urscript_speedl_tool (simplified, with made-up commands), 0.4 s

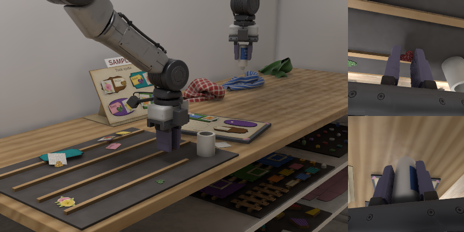R 233 257 1722, 0 100 0, 98 0 -22, 31. L -14 389 1172, 0 100 0, 65 0 76, 19. Base. Camera 441, 0 26 97, 100 0 0

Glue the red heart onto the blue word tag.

right: speedl(in_tool([0.000, 0.000, 0.000, 0.00, 0.00, 0.00]), a=5)
right: rq_move(179)
left: speedl(in_tool([0.120, 0.216, -0.037, 0.01, 0.01, -0.58]), a=5)
left: rq_move(210)
set_base([0.000, 0.000, 0.000])
